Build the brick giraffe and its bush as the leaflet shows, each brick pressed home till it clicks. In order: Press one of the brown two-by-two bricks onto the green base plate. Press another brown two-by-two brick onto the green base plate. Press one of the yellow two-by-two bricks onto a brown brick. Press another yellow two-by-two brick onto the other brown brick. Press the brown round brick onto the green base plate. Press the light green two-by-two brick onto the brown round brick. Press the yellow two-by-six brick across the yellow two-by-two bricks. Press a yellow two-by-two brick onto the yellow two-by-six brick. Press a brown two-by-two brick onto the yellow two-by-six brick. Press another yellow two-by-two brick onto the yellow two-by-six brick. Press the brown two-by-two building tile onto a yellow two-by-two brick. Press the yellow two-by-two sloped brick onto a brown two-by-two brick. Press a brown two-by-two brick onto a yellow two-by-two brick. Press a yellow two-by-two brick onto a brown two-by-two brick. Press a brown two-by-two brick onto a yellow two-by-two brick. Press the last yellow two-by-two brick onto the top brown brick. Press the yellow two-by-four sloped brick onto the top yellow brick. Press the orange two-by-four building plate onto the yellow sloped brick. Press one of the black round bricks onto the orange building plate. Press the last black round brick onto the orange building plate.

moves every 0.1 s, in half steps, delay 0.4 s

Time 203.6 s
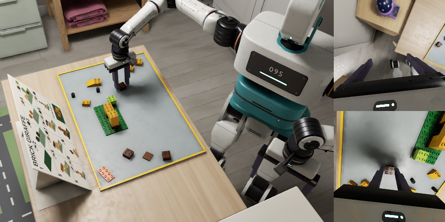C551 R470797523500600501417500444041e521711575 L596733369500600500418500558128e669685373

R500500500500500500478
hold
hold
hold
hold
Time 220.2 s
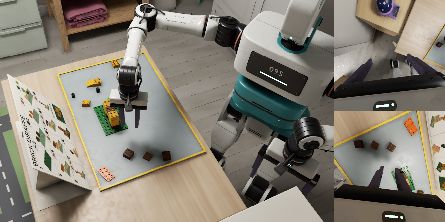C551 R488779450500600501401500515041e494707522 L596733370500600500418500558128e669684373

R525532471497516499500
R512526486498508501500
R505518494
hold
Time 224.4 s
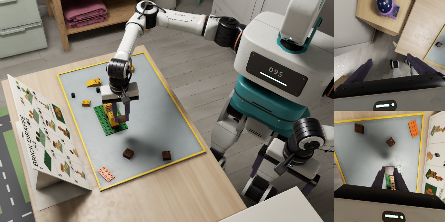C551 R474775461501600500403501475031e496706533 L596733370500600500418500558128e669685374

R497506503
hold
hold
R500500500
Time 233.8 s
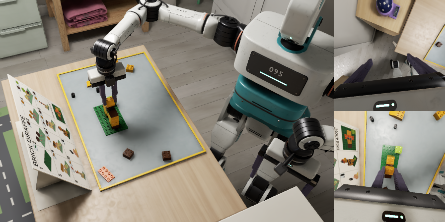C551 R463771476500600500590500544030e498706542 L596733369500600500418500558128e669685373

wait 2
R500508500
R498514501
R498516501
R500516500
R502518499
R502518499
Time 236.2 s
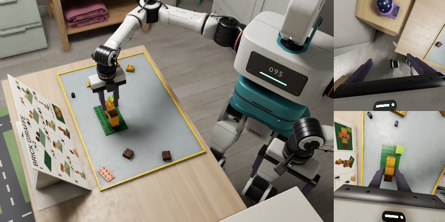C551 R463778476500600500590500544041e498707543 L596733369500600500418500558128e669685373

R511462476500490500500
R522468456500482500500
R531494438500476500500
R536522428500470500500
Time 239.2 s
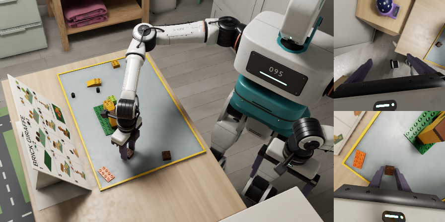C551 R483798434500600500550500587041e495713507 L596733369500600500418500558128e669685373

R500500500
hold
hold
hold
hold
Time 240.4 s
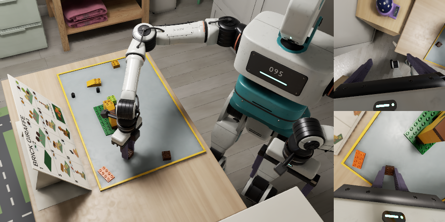C551 R483797435500600499550500587030e495713507 L596734369500600500418500558128e669685373

R465448576500526500500
R463452578500528500500
R461456579502528499500
R461456577502528499500
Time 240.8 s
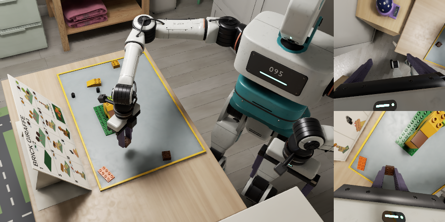C551 R480784442500600499558501582030e494708515 L596734369500600500418500558128e669685373

R459454578502528499500
R461458579500528500500
R464474574500526500500
R466492567502524499500
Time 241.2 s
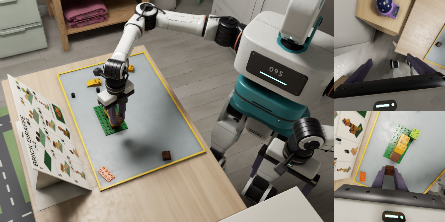C551 R471774459500600499573501568030e495706531 L596733370500600500418500558128e669685373

R477514547502516499500
R487530525500508500500
R495528510
R499518503501502502500
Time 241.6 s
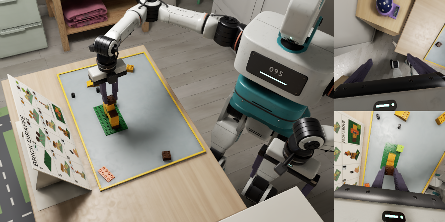C551 R462765478500600499587501549030e499706544 L596733370500600500418500558128e669685373

R500508500
hold
hold
hold
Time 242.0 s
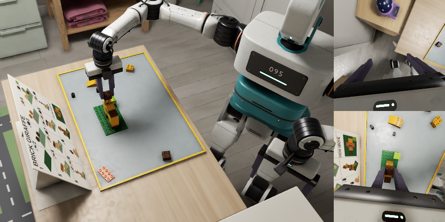C551 R459769483500600499590500544030e500707546 L596733369500600500418500558128e669685373

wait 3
R500508500
R500516500500498500500
R500518500
R499516498
R501516497
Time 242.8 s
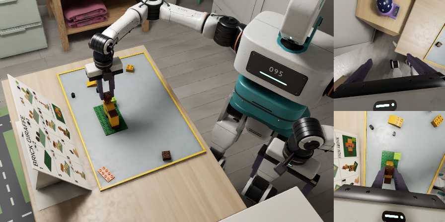C551 R459771483499600500590501543030e500707547 L596733369500600500418500558128e669685373

R501516497
R500518500
R500520500
R500522500
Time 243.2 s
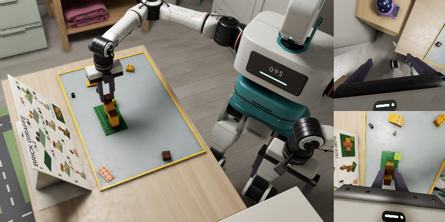C551 R459774483499600500590501544030e500708547 L596733370500600500418500558128e669685373

R498528501e499496498 Le500500500
R500526500
hold
hold
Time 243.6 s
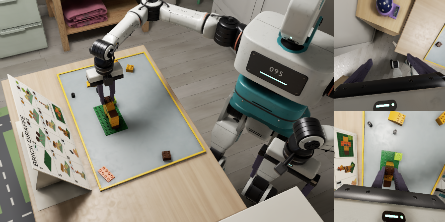C551 R459777483499600500590501544030e500708546 L596733370500600500418500558128e669685373

R500514500
R500502500499500498511
R500500500
R500498500
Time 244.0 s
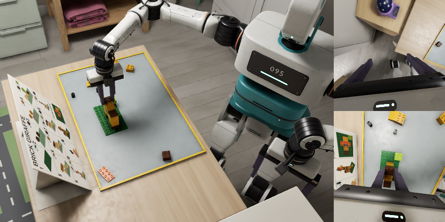C551 R459778483499600499590501544030e500707546 L596733370500600500418500558128e669685373

hold
hold
hold
R500482500
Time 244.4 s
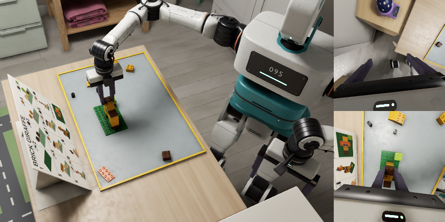C551 R459778483500600499590501544041e500708546 L596734369500600500418500558128e669685373

R501466504500502500500
R505462524500506500500
R512470546502510499500
R517492570500516500500
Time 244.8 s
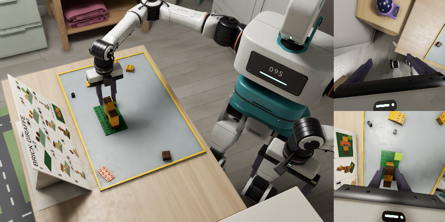C551 R459776483500600499590501544041e500707547 L596733369500600500418500558128e669684373

R520516586500522500500
R522528592502522499500
R524530591502522499500
R524530591500522500500e555518563
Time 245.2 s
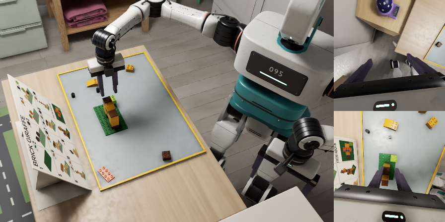C551 R462770492499600499593501536041e504708555 L596734369500600500418500558128e669685373

R522530592499522498500e558520560
R521530590499522498500e558518553
R522530592502522499500e561512550
R524528591502522499500e562512544
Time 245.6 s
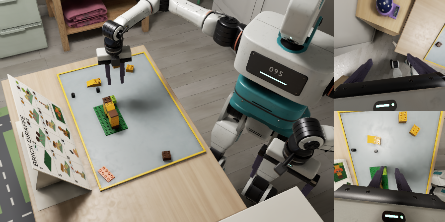C551 R467776513499600500598501520041e515712571 L596734369500600500418500558128e669685373

R523528589500520500500
R521528581500518500500
R519524574502518499500
R514518559502514499500e537506518
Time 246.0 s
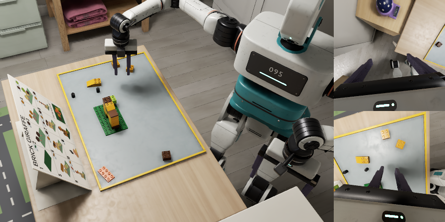C551 R471782530499600500600501505041e526714579 L596734369500600500418500558128e669685373

R509516543500510500500e529510512
R506512527500506500500
R502510514500504500500
R502506506
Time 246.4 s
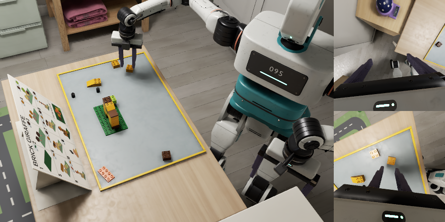C551 R476788549499600500599501490041e540716588 L596734369500600500418500558128e669685373

hold
hold
hold
hold
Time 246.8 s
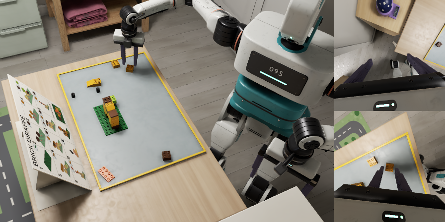C551 R477790553499600499599500486041e543717589 L596734369500600500418500558128e669684373

R500510500
R501522502
R499530503
R500532500
R499524498
R499514498
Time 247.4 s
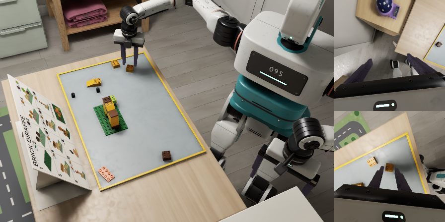C551 R477792553499600500599500486041e543717589 L596734369500600500418500558128e669684373

R500506500
hold
hold
R500500500500500500478
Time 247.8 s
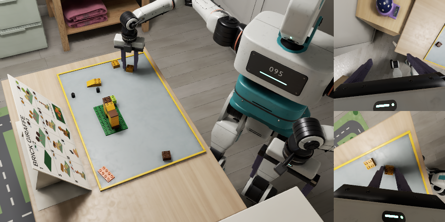C551 R477797553500600500599500486041e542717588 L596733369500600500418500558128e669684373

hold
R500502500
hold
hold
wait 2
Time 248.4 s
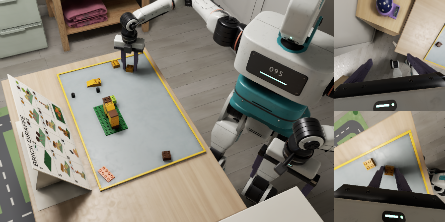C551 R477798553500600500599500486041e542717588 L596733369500600500418500558128e669684373

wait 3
R496486489500498500500e495504497
R494472473500494500500e486500494
R489462449500488500500e469494487
R483458430500484500500e456492480
R479458417500480500500e442492470
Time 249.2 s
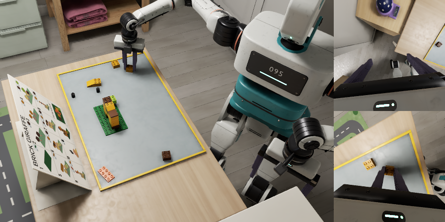C551 R477798553500600500599500486030e542718588 L596733370500600500418500558128e669684373

R477458406500478500500e433492460
R476456401500476500500e431490454
R476456401500476500500
R476456403500476500500
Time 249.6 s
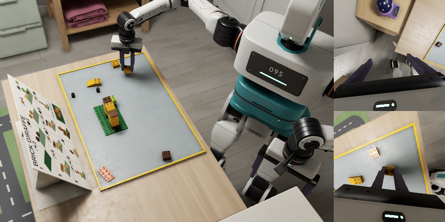C551 R474790540499600500600501496030e533716584 L596733369500600500418500558128e669685374

R476456403500476500500
R476456401498478501500
R476456403498478501500
R477460411500478500500
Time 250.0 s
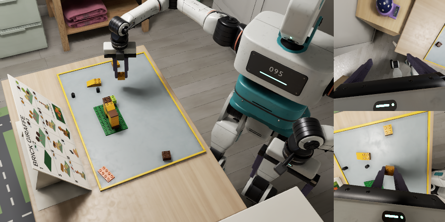C551 R468780519499600500599500515030e517713572 L596733370500600500418500558128e669684373

R479468419500480500500
R484478434498484501500
R487490452498488501500
R491500469
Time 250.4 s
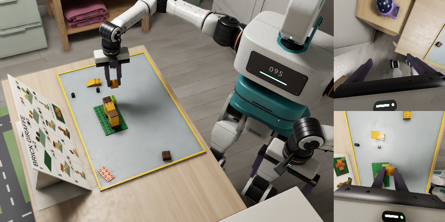C551 R464771500500600500595500530030e507709561 L596734369500600500418500558128e669684373

R495506485500496500500
R498506494
hold
hold
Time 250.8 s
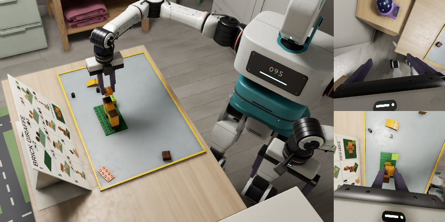C551 R460766484500600500591500542030e500706546 L596733369500600500418500558128e669684373

hold
hold
hold
hold
R501510502
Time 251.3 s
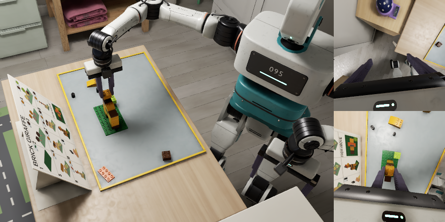C551 R459767483500600500590500543030e500706546 L596733369500600500418500558128e669684373

R503520501
R500522500
R500520500
R500520500
R500520500
R500522500
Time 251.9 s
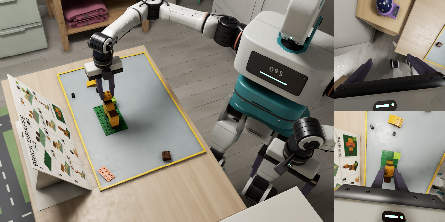C551 R459770483500600500590500543030e500706546 L596733370500600500418500558128e669684373

R500528500500500500500
R500526500
hold
hold
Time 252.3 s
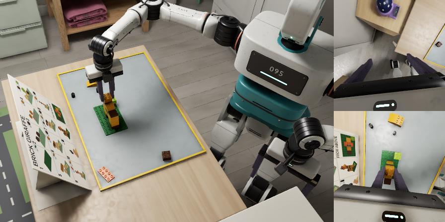C551 R459773483500600499590500543030e500707546 L596733370500600500418500558128e669684373

R500514500
R500502500502500499511
R500500500
R500498500
hold
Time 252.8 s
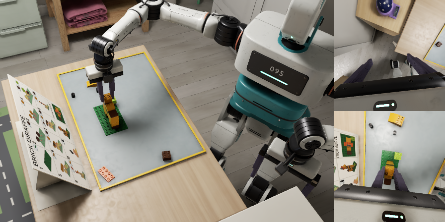C551 R459773483499600499590501544030e500707546 L596734370500600500418500558128e669685373

hold
hold
hold
R500482500
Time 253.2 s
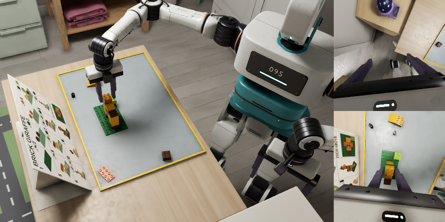C551 R459773483500600500590500544041e500707546 L596733369500600500418500558128e669684373

R503462497500498500500
R517452486500490500500
R535456470500478500500e500484492
R559488453500464500500
R575520439500456500500
R581538437499452498500
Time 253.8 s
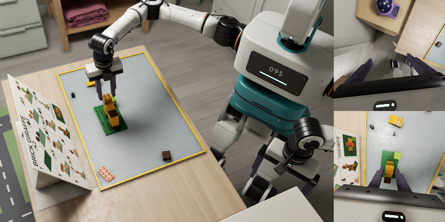C551 R460769482500600500590500544041e500707546 L596733370500600500418500558128e669684373

R581540435499450498500
R581540435499452498500
R581538435500452500500
R581538435500452500500e489494443
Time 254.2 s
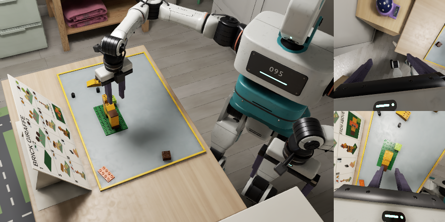C551 R474767471499600500573501568041e498705541 L596733369500600500418500558128e669684373

R581538435499452498500
R581538435499452498500
R579540436497452499500
R574536442497456499500
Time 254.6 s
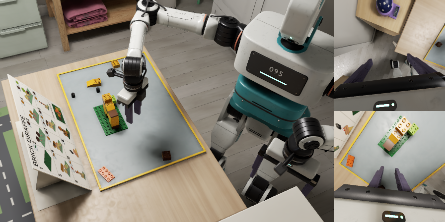C551 R489774459499600500547500588041e496706533 L596733369500600500418500558128e669684373

R566530448500460500500
R552524457500468500500
R539520469497476499500
R524516482497486499500
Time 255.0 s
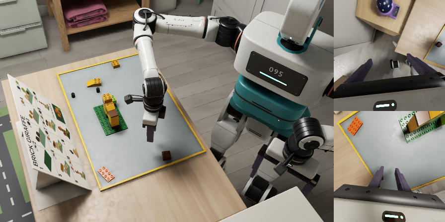C551 R509784443500600500507500600041e494707514 L596733369500600500418500558128e669685374

R512512490500494500500
R503506495500498500500
hold
hold
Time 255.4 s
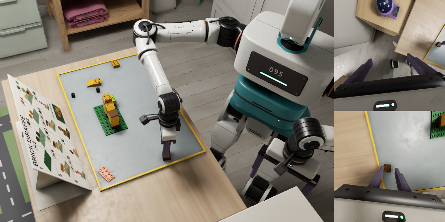C551 R520789434500600500484500599041e495709504 L596733369500600500418500558128e669685373

hold
hold
R498510501
R499520503
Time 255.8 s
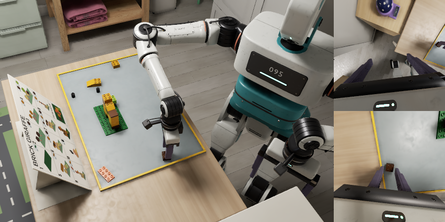C551 R521790434500600500483500598041e495709503 L596733370500600500418500558128e669685374

R499530503
R500534500
R500526500e501502496
R500514500e501496496
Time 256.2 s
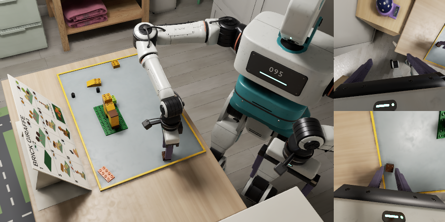C551 R521793434500600500483500599041e495710503 L596733369500600500418500558128e669685373

hold
hold
R498500501500500500478
hold
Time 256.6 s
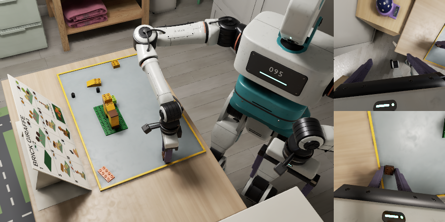C551 R521798434500600500483500599041e496711502 L596733369500600500418500558128e669685373

R500502500
hold
hold
hold
R492488507500504500500
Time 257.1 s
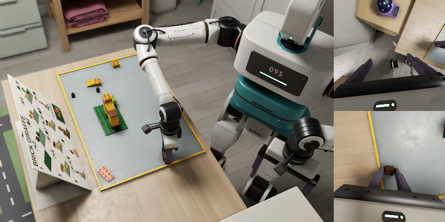C551 R520798434500600500483500599031e496711502 L596734370500600500418500558128e669685373

R480474517500512500500
R463462530500522500500
R450460541500530500500
R436456551500538500500
R430456557500544500500
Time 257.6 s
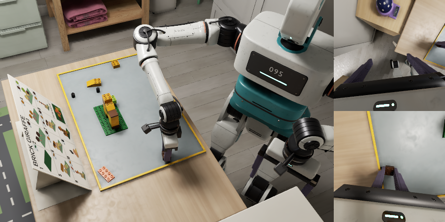C551 R520797434500600500484500599030e495711503 L596734369500600500418500558128e669685373

R428456558502546499500
R426456558502546499500
R426456560502544499500
R425456561501544502500
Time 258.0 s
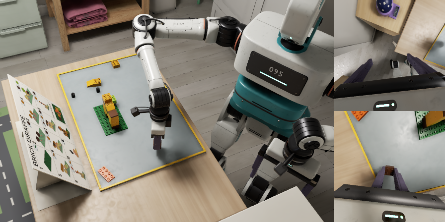C551 R509788443500600499506501600030e494708516 L596734369500600500418500558128e669685373

R426456558501544502500
R426456558502546499500
R426454558502546499500
R426456558501544502500
